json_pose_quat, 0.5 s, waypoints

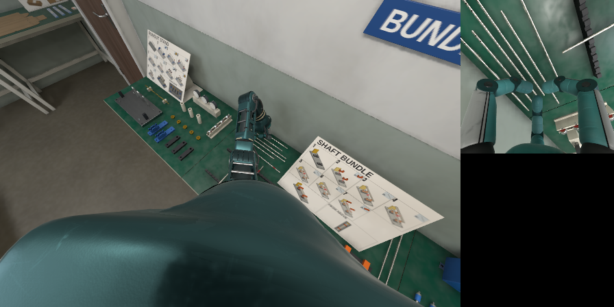R 581 7 860, 0 1 -100, -6 100 1, 18, tips 0 -17 136, 15 9 136, -15 9 136. Base. Camera 92 17 1541, 46 13 -88, 27 -96 0
{"arm": {"position": [0.581, 0.007, 0.860], "rotation": [0.000, -0.028, 1.000, 0.003], "gripper": 0.018, "thumb": [0.000, -0.017, 0.136], "index": [0.015, 0.009, 0.136], "middle": [-0.015, 0.009, 0.136]}, "base": [0.000, 0.000, 0.000]}

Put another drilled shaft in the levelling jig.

{"arm": {"position": [0.582, 0.005, 0.778], "rotation": [0.001, -0.028, 1.000, -0.001], "middle": [-0.016, 0.009, 0.136]}}
